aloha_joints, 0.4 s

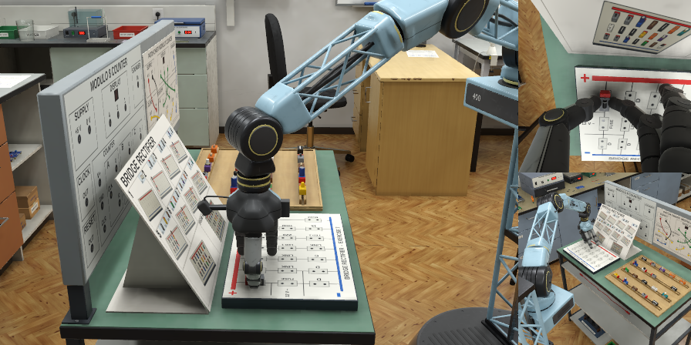R joints -34 70 -24 56 26 59 117, 873 345 50, 0 -1 -100, -28 -96 1, 11, tips 0 -18 174, 30 100 175, 0 16 176, -30 100 175. Torso joints 620. Camera 1096 1321 630, -22 -91 -35, -97 23 -1
[-0.591, 1.220, -0.423, 0.982, 0.456, 1.026, 2.040, 0.07, 0.000, -0.018, 0.174, 0.030, 0.100, 0.175, 0.000, 0.016, 0.176, -0.030, 0.100, 0.175, 0.620]

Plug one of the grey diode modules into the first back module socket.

[-0.591, 1.202, -0.423, 0.994, 0.454, 1.031, 2.036, 0.09, 0.000, -0.020, 0.173, 0.030, 0.099, 0.175, 0.000, 0.017, 0.176, -0.030, 0.099, 0.175, 0.620]
